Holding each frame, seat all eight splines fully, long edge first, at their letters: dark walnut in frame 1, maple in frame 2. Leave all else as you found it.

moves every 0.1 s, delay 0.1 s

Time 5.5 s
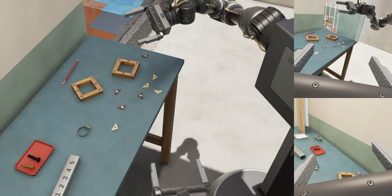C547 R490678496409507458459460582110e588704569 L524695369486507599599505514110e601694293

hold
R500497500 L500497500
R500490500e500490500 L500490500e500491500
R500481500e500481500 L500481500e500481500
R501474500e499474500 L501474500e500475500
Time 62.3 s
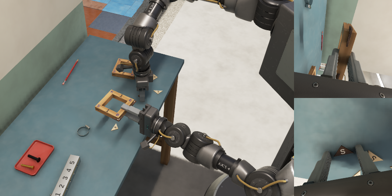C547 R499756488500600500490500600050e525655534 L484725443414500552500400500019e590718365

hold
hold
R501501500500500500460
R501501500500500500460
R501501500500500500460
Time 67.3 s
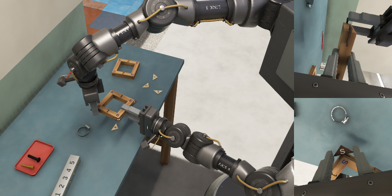C547 R459726443505600501475500597038e512642465 L484725443415501552499400500019e590718365

R503497500499500504500
R503497500
hold
hold
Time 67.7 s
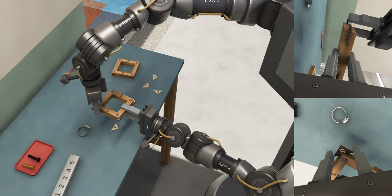C547 R460725443501600500475500597038e511639473 L484724443414500552500400500019e590718365

R500500500500500500510
R501500500500500500506
hold
hold
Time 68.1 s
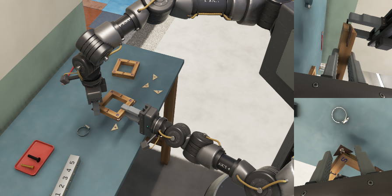C547 R460725443501600500475500597044e511639473 L483725443414500552500400500019e590718365

R500499500
R497500499
R493501499500500501500
R490502498
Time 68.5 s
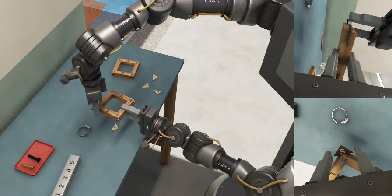C547 R460725443501600500475500597044e511639473 L484725443414500552500400500019e590718366

R490502497
R492502497
hold
hold
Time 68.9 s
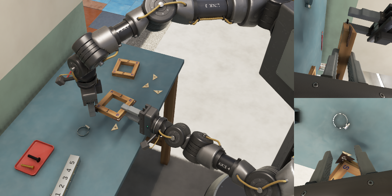C547 R456726442501600500475500597044e512642467 L483725443414500552500400500019e590718366

R500499501500500500479
hold
hold
hold
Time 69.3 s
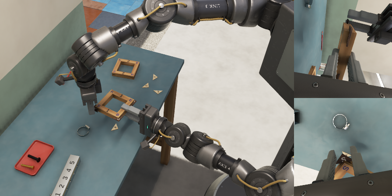C547 R456726442501600500475500597024e512642466 L484725443414500552500400500019e590718366

hold
R502500500
R504500501
R505500501
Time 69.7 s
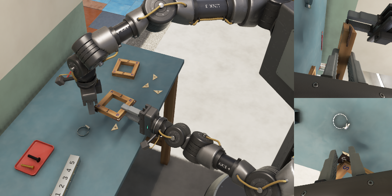C547 R456726442501600500475500597023e512642466 L484725443414500552500400500019e590718366

R505499501
R505499501
R504499501
hold
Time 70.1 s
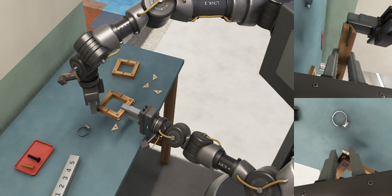C547 R458726443500600500475500597024e511641470 L484725443414500552500400500019e590718366

R502500500
hold
hold
R498499499
R494495498
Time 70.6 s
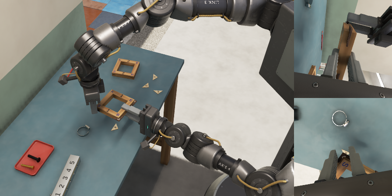C547 R458726443500600500475500597024e511640471 L484725443415500552500400500019e590718365

R492484498
R494474499499499501500
R500473505494494504500e498481536
R505477511490489507500e498483572
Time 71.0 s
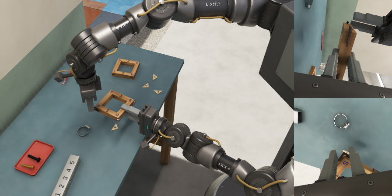C547 R456721442500600500474500597023e512638467 L483725443414500552500400500019e590718366

R507480516486485510500e501489588
R509483520483480515500e510499600
R513485523480476519500
R516485525479474524500
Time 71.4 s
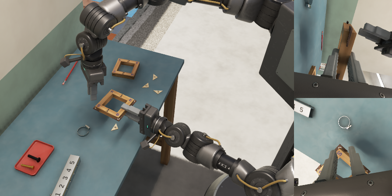C547 R458713447489598482456511589023e512634498 L483725443414500552500400500019e590718366

R518484525479475526500
R518485525481477527500
R516486524484480526500
R513489519488484522500
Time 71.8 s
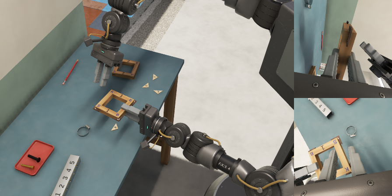C547 R464707457470582451425512566023e526641536 L484725443414500552500400500019e590718365

R509492513491489516500
R505495506495494509500
hold
hold
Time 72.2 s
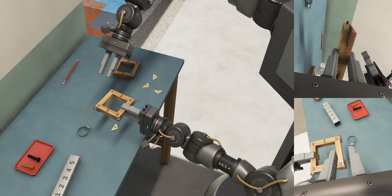C547 R468704463462567436414500552023e538647551 L484725443414500552500400500019e590718365

hold
hold
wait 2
R501501500
hold
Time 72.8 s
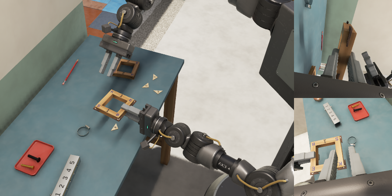C547 R468704463461566436414500551023e539647552 L484725443414500552500400500019e590718366

hold
hold
R501507495499500500522
R503515490
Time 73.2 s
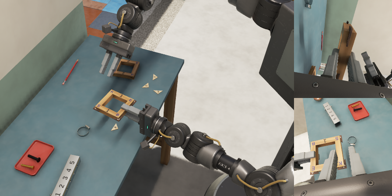C547 R468704463461566436414500551023e539647552 L484725443414500552500400500019e590718366

R505524486
R504526485
R502527486
R500525488e489507489
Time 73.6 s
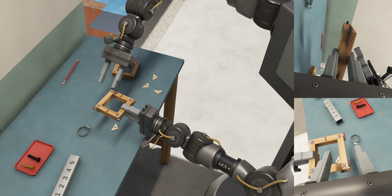C547 R469713458462566435414500551045e536650549 L483725443414500552500400500019e590718366

R498523490
R496520491
R496516491
R495512492
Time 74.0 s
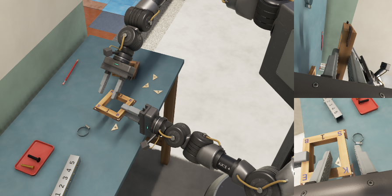C547 R468722454462566435414501551045e533653545 L484725443414500552500400500019e590718365

R497507494
hold
hold
hold
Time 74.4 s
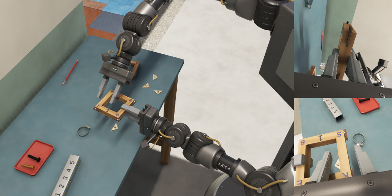C547 R467725452462566435414500551045e530655542 L484725443414500552500400500019e590718365

R500499500500500500460
R500499500500500500460
R500499500500500500460
R501500500500500500460
R501500500500500500472
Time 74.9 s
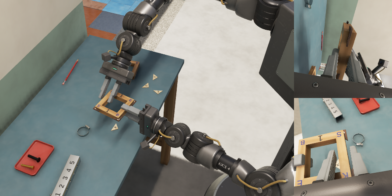C547 R467724452462566435414500551021e531654542 L483725443414500552500400500019e590718365

hold
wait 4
L500499500500500500527
hold
hold
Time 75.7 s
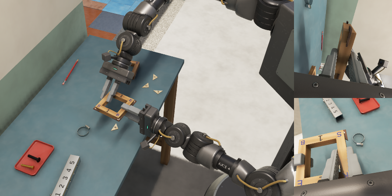C547 R467725452462566435414501551016e531655543 L483724443414500552500400500031e590718365

hold
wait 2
R497499501
R493499504
R489499507
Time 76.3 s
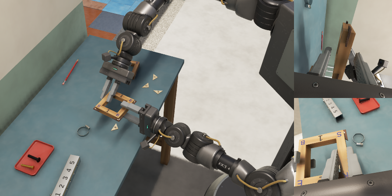C547 R467725452462566435414500551016e530655542 L483724443414500552500400500046e590718365

R487500509
R486500510
R487501511500501500500
R489501511500502500500
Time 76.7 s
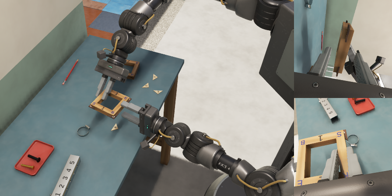C547 R462725455462566435414500551016e530655542 L483724443414500552500400500046e590718365

R490501511500502500500
R491501511500503500500
R493502511500503500500
R493502511500503500500
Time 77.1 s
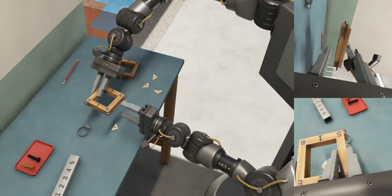C547 R458725460460566436415501553016e530655542 L483724443414500552500400500046e590718365

R494502511500503500500
R495502510500503500500
R495503511500503500500
R495502511500503500500
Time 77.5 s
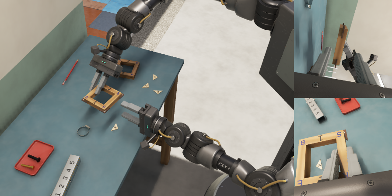C547 R455726464457566438418501557016e531656543 L483724443414500552500400500046e590718365

R495502511500503500500
R495502510500504500500
R495502510500504500500
R495502511500503500500
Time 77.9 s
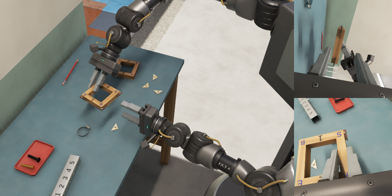C547 R453727468455566440420501560016e532656544 L483724443414500552500400500046e590718365

R495502511500503500500
R495503511500503500500
R495503511500503500500
R495502511500503500500
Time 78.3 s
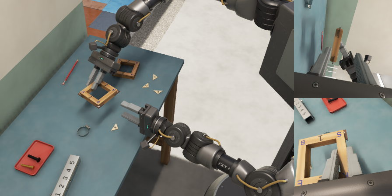C547 R451728473452566442423501564016e533657545 L483724443414500552500400500046e590718365

R495502511500504500500e502498502
R495502511500504500500e501498501
R495502510500503501500
R495502510500503500500
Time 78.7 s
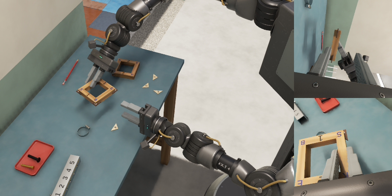C547 R449730477450566444426501568016e533656545 L483724443414500552500400500046e590718365

R495503511500503500500
R495503511500503500500
R496503511500503500500
R496502510500503500500
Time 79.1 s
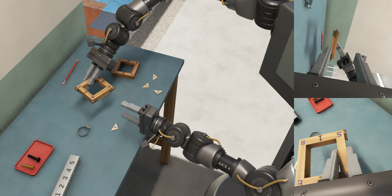C547 R447731481447566446429500570016e534657546 L483724443414500552500400500046e590717366

R495502511500504500500
R495502511500504500500
R495502511500503500500
R495502510500503500500
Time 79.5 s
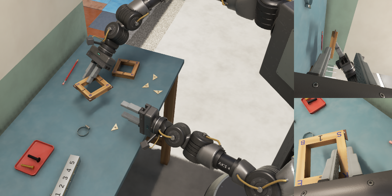C547 R445732486445566449432500574016e534658546 L483724443414500552500400500046e590717366

R495502511500503500500
R495502511500503500500
R495502511500503500500
R495503511500504500500
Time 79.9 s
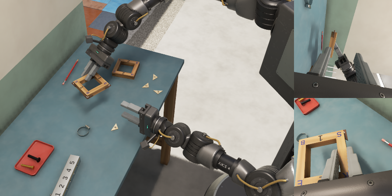C547 R443733490443566451435500576016e534658546 L483724443414500552500400500046e590717366

R495503511500504501500
R495503511500503501500
R495502511500503500500
R495503511500503500500
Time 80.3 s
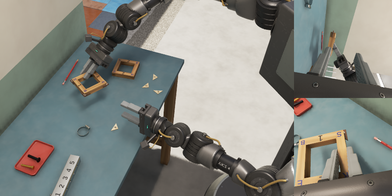C547 R440734494440566454439500579016e535659547 L483724443414500552500400500046e590717366

R495504511500504500500
R495506511500504500500
R495506511500503500500
R496508511500503500500
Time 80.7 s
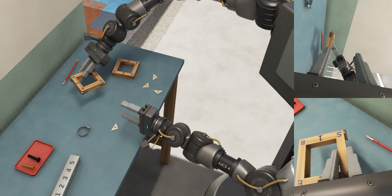C547 R438736499438566457443500582016e534660546 L483724443414500552500400500046e590717366

R496509511500503500500
R496511508500503500500
R497513507
R498515504500501500500
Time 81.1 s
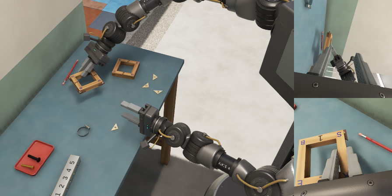C547 R436740503437566459446500584016e534662545 L483724443414500552500400500046e590717366

R499516503500501500500
R500517501
R501517500
R501516500
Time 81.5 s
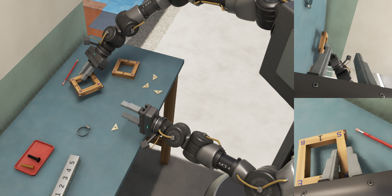C547 R436746504436566460447500585016e533666543 L483724443414500552500400500046e590717366

R500513499
R500510500
R500508500
R501505500
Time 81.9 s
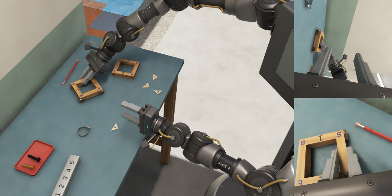C547 R436752504436566460447500585016e532670541 L483724443414500552500400500046e590717366

hold
hold
hold
R500501500500500500529
hold
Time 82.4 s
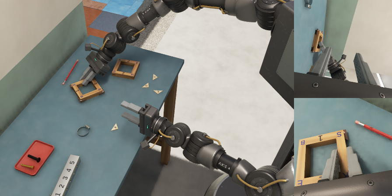C547 R436753504436566460447500585016e532670541 L484724443414500552500400500046e590717366

hold
hold
hold
hold
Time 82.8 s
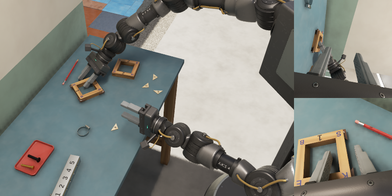C547 R436753504436566460447500585045e532671540 L483724443414500552500400500046e590717366

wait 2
R503493501
R507484503500500500503
R513473508500502499500e512477521
R520468513500504498500e518473527
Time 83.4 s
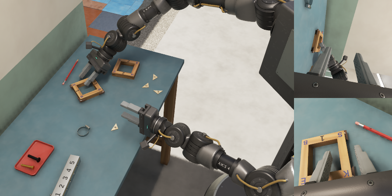C547 R437749505436566460447500585045e533669543 L483725443414500552500400500046e590717366

R531473521501510497500
R540483527501516495500
R545490531501520495500
R546492532501521495500
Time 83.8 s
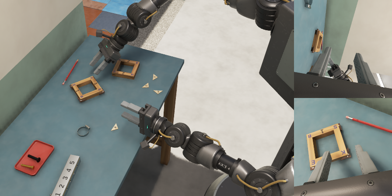C547 R450740514434569471462501592048e543659555 L483724443414500552500400500046e590718365

R546493532501521497500
R546493532501522498500
R547493532501522499500
R547493532501522500500
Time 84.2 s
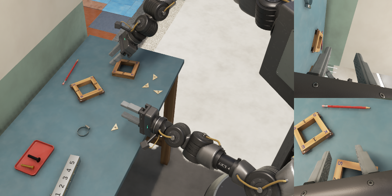C547 R468737526431572492490501599048e557655565 L483724443414500552500400500046e590718365

R543493530501521501500
R538494527501519502500
R529495521501514502500e522497509
R520497514500509502500
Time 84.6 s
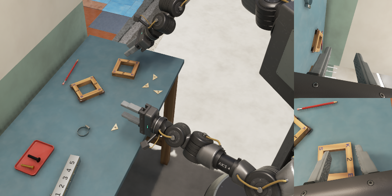C547 R484734538430570512517500599048e569652571 L484724443414500552500400500046e590718365

R510498507500505501500
hold
hold
hold
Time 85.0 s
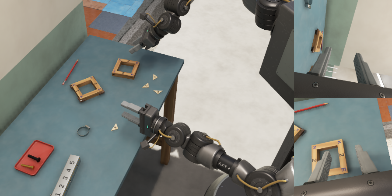C547 R488734540430570516523500597048e573651573 L484724443414500552500400500046e590718365

R500508498500500500497
R501517495
R499527492
R497532492
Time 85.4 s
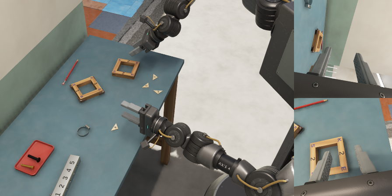C547 R488738539430570516523500597045e571652572 L484724443414500552500400500046e590718365

R494532495
R491528499
R489521501
R490514502
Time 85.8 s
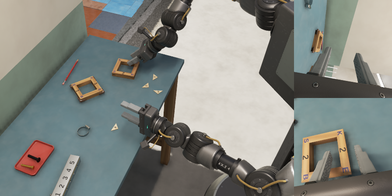C547 R485750538430570516523500597045e562656568 L483724443414500552500400500046e590718365

R494508502
hold
hold
hold
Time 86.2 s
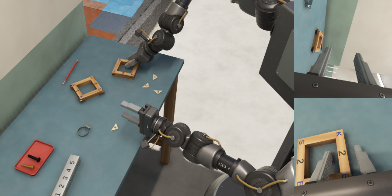C547 R483753538430570516523500597045e559657566 L483724443414500552500400500046e590718365

R500499500500501500460
R500499500500501500460
R500499499500500500460
hold
hold
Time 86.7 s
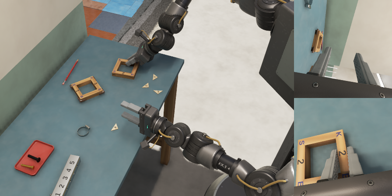C547 R483753538430570516523500597017e559657566 L483724443414500552500400500046e590718365

hold
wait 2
R500491500 L504500495500502500500
R500481499 L508500491500505500500
R500467493500498500500 L514500484500509499500
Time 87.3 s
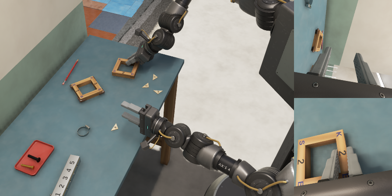C547 R483751539430570516523500597016e559657567 L484725442415500553500400500046e590718365

R499460483500495500500 L518500480500511499500
R496463467500489500500 L520500476500512500500
R493474453500485500500 L520499479500513501500
R492484443500481500500 L516500483501511500500
